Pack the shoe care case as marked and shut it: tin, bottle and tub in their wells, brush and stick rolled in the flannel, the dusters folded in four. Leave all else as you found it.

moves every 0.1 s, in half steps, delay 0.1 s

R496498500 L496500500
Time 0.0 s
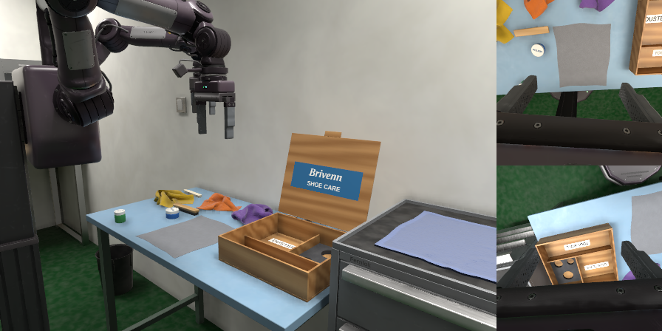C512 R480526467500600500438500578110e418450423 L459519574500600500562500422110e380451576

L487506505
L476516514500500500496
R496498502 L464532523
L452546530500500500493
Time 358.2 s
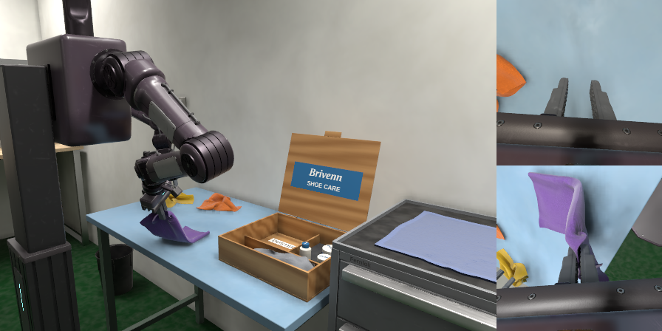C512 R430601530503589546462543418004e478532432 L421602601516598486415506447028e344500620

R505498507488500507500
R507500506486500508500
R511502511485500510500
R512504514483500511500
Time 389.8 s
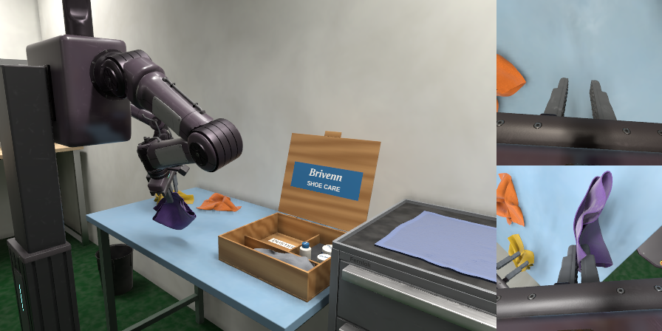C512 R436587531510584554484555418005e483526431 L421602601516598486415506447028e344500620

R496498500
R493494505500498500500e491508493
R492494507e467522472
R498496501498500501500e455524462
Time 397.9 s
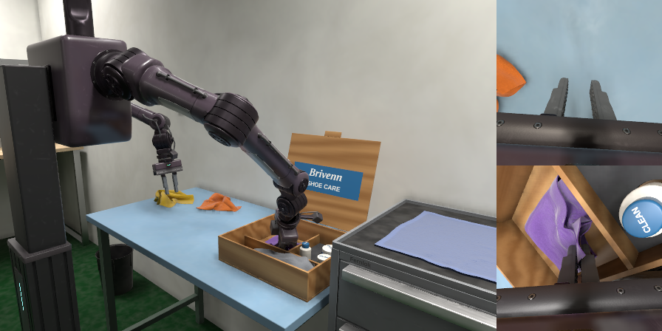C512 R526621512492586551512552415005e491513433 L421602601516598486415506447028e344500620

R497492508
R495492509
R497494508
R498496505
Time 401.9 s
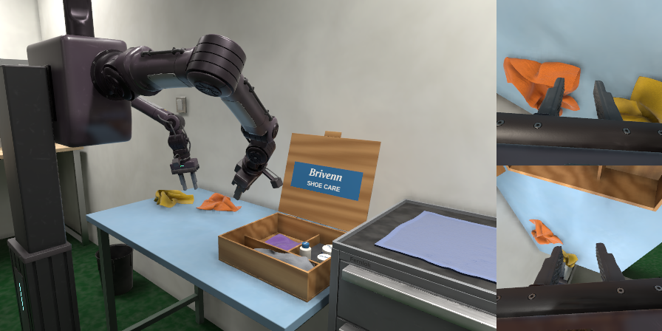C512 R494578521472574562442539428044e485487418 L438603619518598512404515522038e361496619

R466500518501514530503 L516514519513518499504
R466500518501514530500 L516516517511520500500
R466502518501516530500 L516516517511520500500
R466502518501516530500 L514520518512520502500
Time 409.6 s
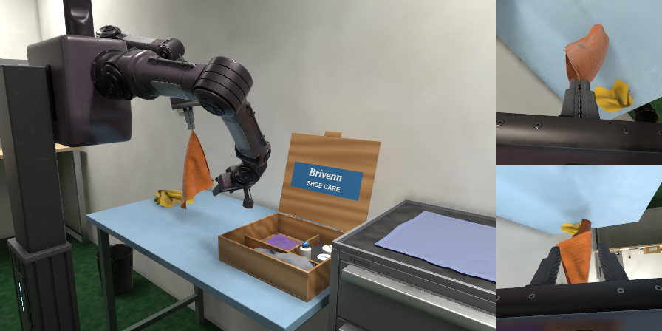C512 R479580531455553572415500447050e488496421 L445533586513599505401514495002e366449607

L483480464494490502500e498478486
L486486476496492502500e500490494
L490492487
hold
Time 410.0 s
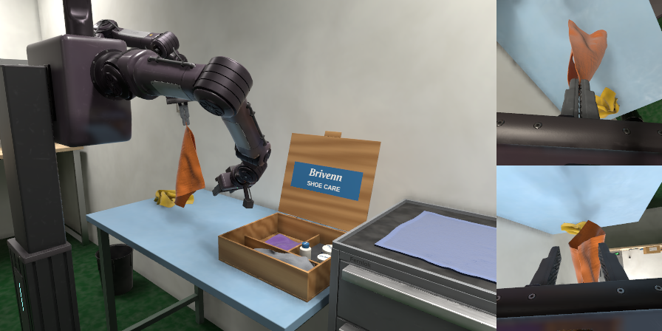C512 R479580531455553572415500447050e488496421 L442529581512599503401512489002e365446605

hold
hold
hold
hold
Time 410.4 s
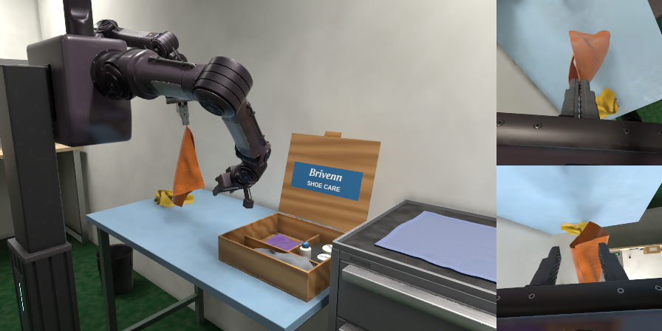C512 R479580531455553572415500447050e488496421 L442529581512599503401512489002e365445605

hold
hold
hold
hold
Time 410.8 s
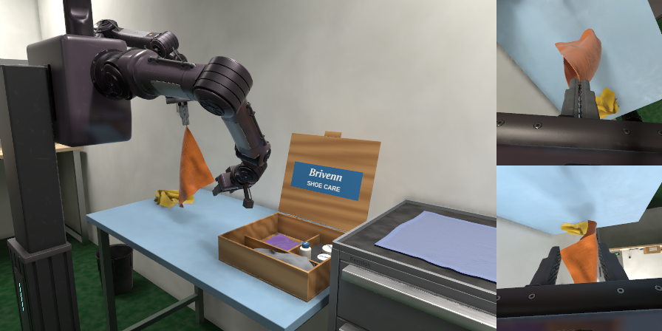C512 R479580531455553572415500447050e488496421 L442529580512599503401512489002e365445605

hold
hold
hold
hold
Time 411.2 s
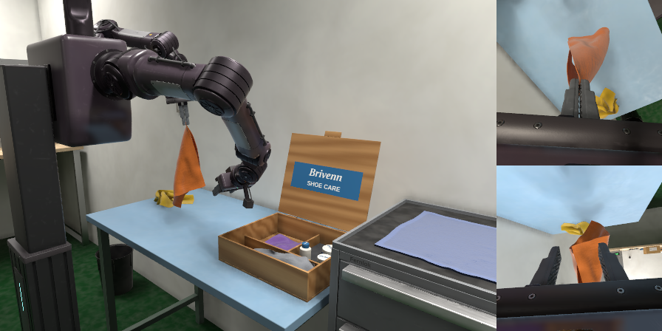C512 R479580531455553572415500447050e488496421 L442529580512599503401512489002e365445605

hold
hold
hold
hold
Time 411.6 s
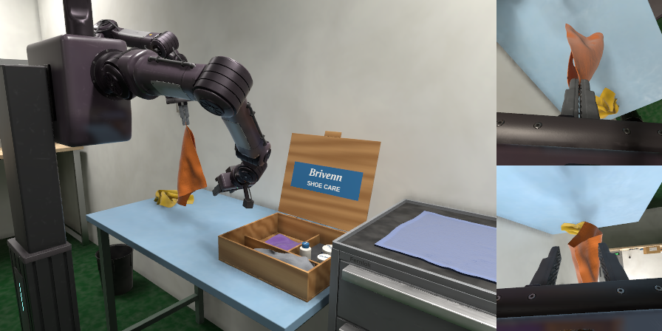C512 R479580531455553572415500447050e488496421 L442529580512599503401512489002e365445605

hold
hold
hold
hold
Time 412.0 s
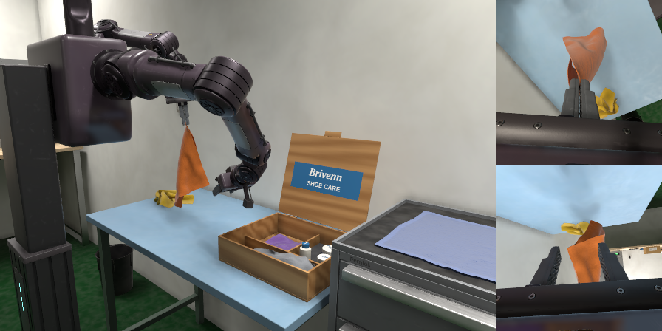C512 R479580531455553572415500447050e488496421 L442529580512599503401512489002e365445605

hold
hold
hold
hold
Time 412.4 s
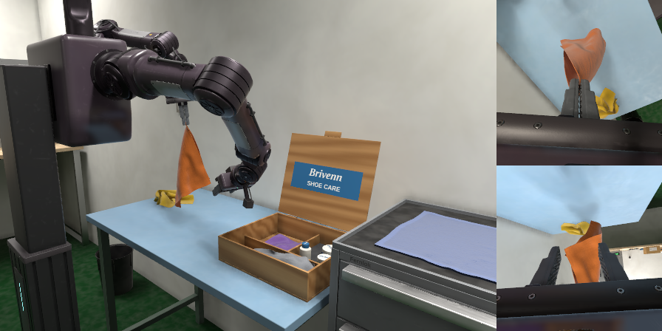C512 R479580531455553572415500447050e488496421 L442529580512599503401512489002e365445605

hold
hold
hold
hold
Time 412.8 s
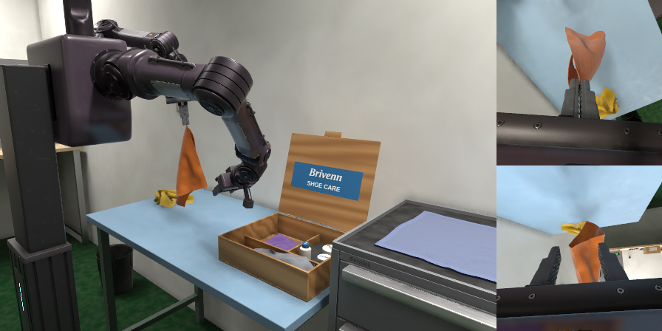C512 R479580531455553572415500447050e488496421 L442529580512599503401512489002e365445605

hold
hold
hold
hold
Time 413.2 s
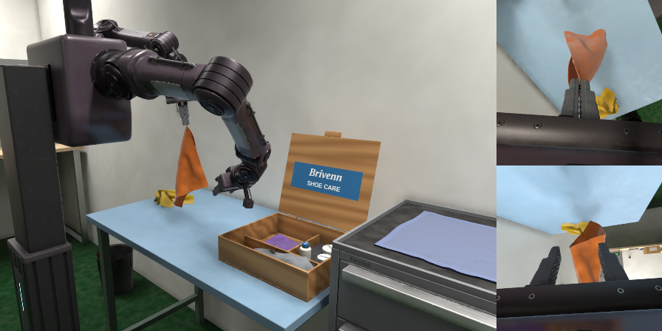C512 R479580531455553572415500447050e488496421 L442529580512599503401512489002e365445605

hold
hold
hold
hold
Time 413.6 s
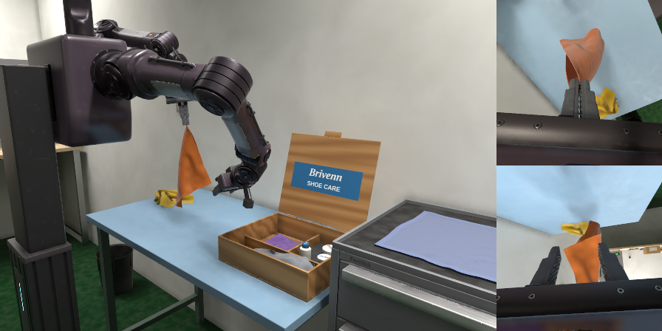C512 R479580531455553572415500447050e488496421 L442529580512599503401512489002e365445605

hold
hold
hold
hold
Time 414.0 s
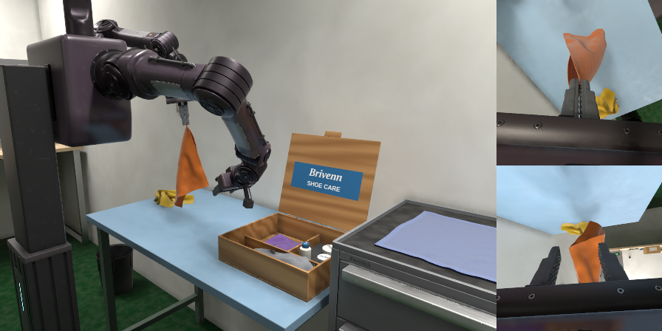C512 R479580531455553572415500447050e488496421 L442529580512599503401512489002e365445605

hold
hold
hold
hold
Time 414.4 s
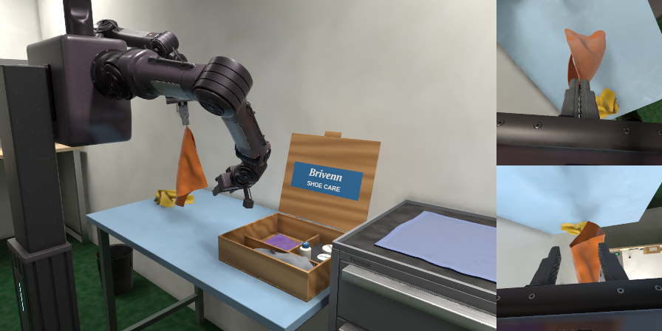C512 R479580531455553572415500447050e488496421 L442529580512599503401512489002e365445605

hold
hold
hold
hold
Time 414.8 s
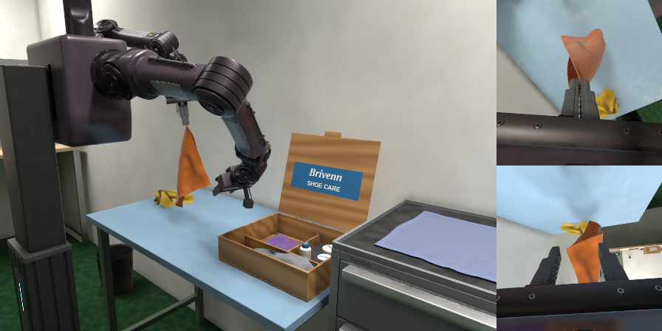C512 R479580531455553572415500447050e488496421 L442529580512599503401512489002e365445605

hold
hold
hold
hold
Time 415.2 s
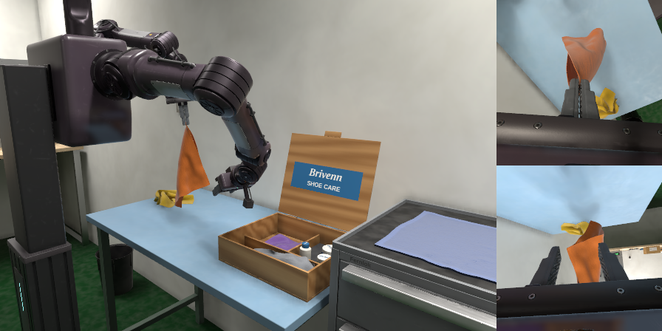C512 R479580531455553572415500447050e488496421 L442529580512599503401512489002e365445605

hold
hold
hold
hold
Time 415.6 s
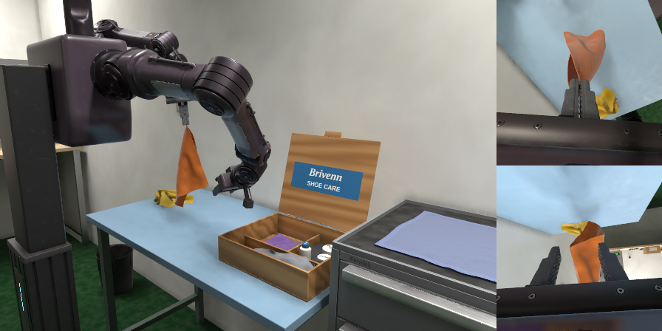C512 R479580531455553572415500447050e488496421 L442529580512599503401512489002e365445605

hold
hold
hold
hold
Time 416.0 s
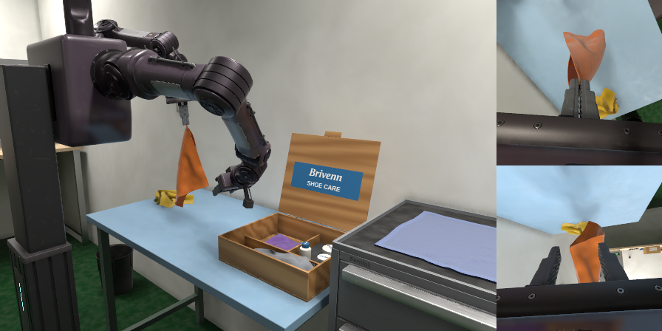C512 R479580531455553572415500447050e488496421 L442529580512599503401512489002e365445605

hold
hold
hold
hold
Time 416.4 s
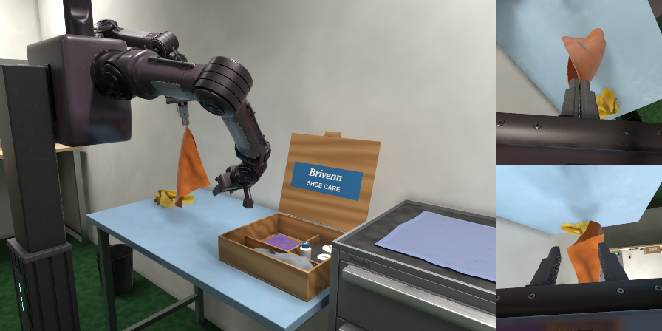C512 R479580531455553572415500447050e488496421 L442529580512599503401512489002e365445605

hold
hold
hold
hold
